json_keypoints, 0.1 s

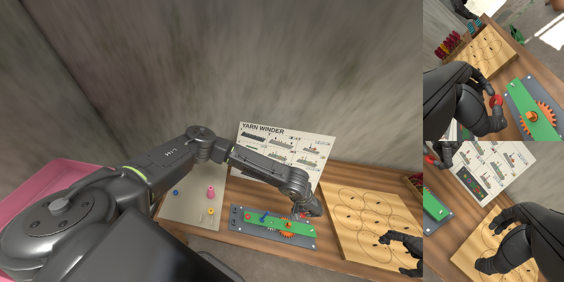R 402 -371 211, 0 0 -100, 91 42 0, 48, tips 13 9 105, 20 70 105, 6 70 105, -9 34 55, -18 33 50. L 422 -164 156, -1 0 -100, -32 95 1, 9, tips 14 -23 91, 15 -53 92, 5 -37 54, -9 -36 49, -18 -35 44. Base. Camera 124 37 699, 61 34 -72, 49 -87 0
{"right": {"points": [402.3, -371.4, 330.9, 371.4, -385.3, 210.8, 433.2, -356.9, 210.9], "thumb": [12.8, 9.0, 104.6], "index": [19.6, 69.6, 105.3], "middle": [5.8, 69.8, 105.3], "ring": [-8.6, 33.5, 55.3], "little": [-18.2, 32.5, 49.8]}, "left": {"points": [422.5, -164.2, 276.4, 416.9, -150.0, 156.5, 426.3, -177.3, 156.3], "thumb": [14.2, -23.4, 90.8], "index": [14.7, -52.9, 92.1], "middle": [5.3, -37.0, 54.3], "ring": [-8.9, -35.7, 48.6], "little": [-18.1, -34.9, 43.9]}, "base": [0.0, 0.0, 0.000]}

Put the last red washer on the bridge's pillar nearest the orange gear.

{"right": {"points": [402.2, -371.2, 330.8, 371.4, -385.1, 210.7, 433.1, -356.7, 210.8], "thumb": [12.7, 9.3, 104.6], "index": [19.5, 69.1, 105.3], "middle": [5.8, 69.2, 105.4], "ring": [-8.6, 33.6, 54.9], "little": [-17.9, 32.6, 49.8]}, "left": {"points": [431.3, -227.9, 266.5, 427.0, -218.8, 146.5, 436.2, -236.5, 146.5], "thumb": [13.9, -27.4, 88.7], "index": [15.7, -46.9, 89.3], "middle": [5.2, -37.0, 54.2], "ring": [-9.0, -35.8, 49.0], "little": [-17.8, -34.9, 43.7]}, "base": [0.0, 0.1, 0.000]}
